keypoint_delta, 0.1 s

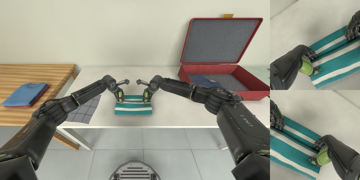R 74 583 445, -20 91 -37, 1 38 92, 36, tips 15 21 124, 21 72 125, 4 73 125, -13 73 122, -28 74 109. L -98 582 447, 19 91 -37, -1 -38 -93, 36, tips 15 -22 124, 21 -72 125, 4 -72 125, -13 -73 122, -28 -75 109. Base. Head 0 46. Camera 625, 0 72 69, 100 0 0

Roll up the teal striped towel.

R501498500498499496497502505t500498500i500502500m500502500r500502500l500502500 L500497498500500498500502507t500502500i500498500m500498500r500498500l500498500 E500499
